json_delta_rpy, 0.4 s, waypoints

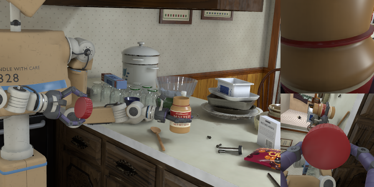R 352 93 205, -1 97 -24, 23 -23 -95, 64, tips 0 -42 145, 0 39 146. L 399 583 110, 80 60 -6, 60 -80 -1, 39, tips 0 33 142, 0 -23 142. Camera 1432 -561 527, -75 63 -21, 64 77 4

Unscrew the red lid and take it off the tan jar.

{"right": {"position": {"x": 16.7, "y": 33.5, "z": -37.0}, "rotation": {"roll": 13.5, "pitch": 13.0, "yaw": -0.7}, "grip": 0.39, "thumb": {"thumb_x": 0.0, "thumb_y": 42.3, "thumb_z": -14.4}, "index": {"index_x": 0.0, "index_y": -60.8, "index_z": -32.0}}, "left": {"position": {"x": -14.3, "y": 105.6, "z": -0.8}, "rotation": {"roll": 0.1, "pitch": 0.3, "yaw": 17.3}, "grip": 0.20, "thumb": {"thumb_x": 0.0, "thumb_y": -34.6, "thumb_z": -13.2}, "index": {"index_x": 0.0, "index_y": 41.1, "index_z": -16.2}}}
